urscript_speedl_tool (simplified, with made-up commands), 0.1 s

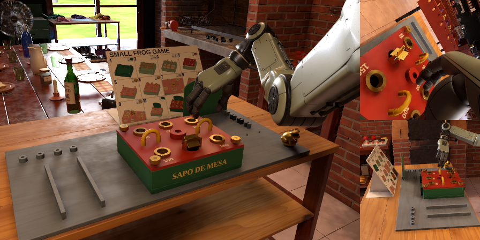R 95 357 922, -20 93 31, -86 -1 -50, 70, tips 19 12 149, 31 101 150, 8 101 150, -14 49 80. Base. Camera 522, 1 39 92, 100 -3 0

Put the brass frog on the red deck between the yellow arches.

speedl(in_tool([-0.015, -0.060, -0.108, 0.00, 0.03, 0.28]), a=5)
rq_move(97)
set_thumb([0.000, 0.000, 0.000])
set_index([0.000, 0.000, 0.000])
set_middle([0.000, 0.000, 0.000])
set_ring([0.000, 0.000, 0.000])
set_base([0.000, 0.000, 0.00])
